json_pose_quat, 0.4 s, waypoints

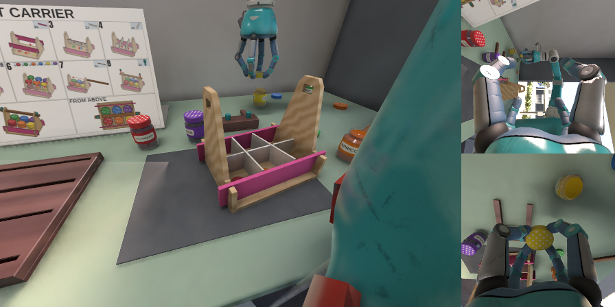R 387 -454 103, -2 -1 -100, -95 -31 2, 35, tips 0 -23 121, 27 0 122, 0 25 122, -21 0 121. L 388 -19 216, 18 -98 -1, 70 12 70, 91, tips 0 52 123, 52 0 123, 0 -52 123, -53 0 123. Base. Head -49 38. Camera 134 -65 183, 52 -60 -61, -75 -66 0
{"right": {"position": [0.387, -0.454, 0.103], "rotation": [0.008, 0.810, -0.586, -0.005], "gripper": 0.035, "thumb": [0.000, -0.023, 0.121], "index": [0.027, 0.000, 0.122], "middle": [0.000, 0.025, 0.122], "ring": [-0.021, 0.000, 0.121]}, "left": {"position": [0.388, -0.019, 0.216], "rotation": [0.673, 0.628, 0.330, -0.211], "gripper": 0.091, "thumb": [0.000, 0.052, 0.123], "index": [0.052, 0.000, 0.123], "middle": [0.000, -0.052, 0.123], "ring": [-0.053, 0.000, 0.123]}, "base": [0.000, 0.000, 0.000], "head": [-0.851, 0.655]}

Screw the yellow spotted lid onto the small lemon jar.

{"right": {"position": [0.407, -0.509, 0.094], "rotation": [0.006, 0.975, -0.222, -0.002], "gripper": 0.020, "thumb": [0.001, 0.008, 0.101], "index": [-0.017, 0.000, 0.088], "middle": [0.000, -0.019, 0.088], "ring": [0.018, 0.000, 0.089]}, "left": {"position": [0.388, -0.020, 0.216], "thumb": [0.000, 0.053, 0.123]}}
